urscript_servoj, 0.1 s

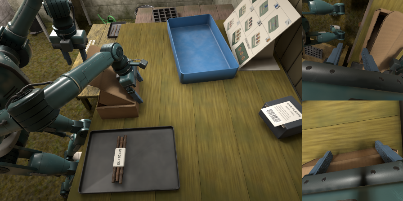R joints 114 14 -114 76 -81 71 68, 586 -63 931, 33 -5 -94, -16 -99 0, 110. L joints 130 16 -100 90 133 -95 -27, 372 17 1066, -10 2 -99, 98 -17 -10, 49. Torso joints 280. Base. Camera 584 -596 1515, 5 62 -78, 98 -18 -8
servoj([1.9923, 0.2393, -1.9954, 1.3255, -1.4052, 1.2455, 1.1944]) # right
rq_move(0) # right
servoj([2.2674, 0.2706, -1.7383, 1.5656, 2.3290, -1.6626, -0.4798]) # left
rq_move(140) # left
set_torso([0.280])
set_base([0.000, 0.000, 0.0000])

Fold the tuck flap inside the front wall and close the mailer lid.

servoj([1.9929, 0.2382, -1.9953, 1.3258, -1.4063, 1.2449, 1.1916]) # right
servoj([2.2589, 0.3062, -1.7683, 1.7055, 2.2621, -1.5438, -0.4222]) # left
rq_move(139) # left
set_torso([0.278])
set_base([0.000, 0.000, -0.0004])
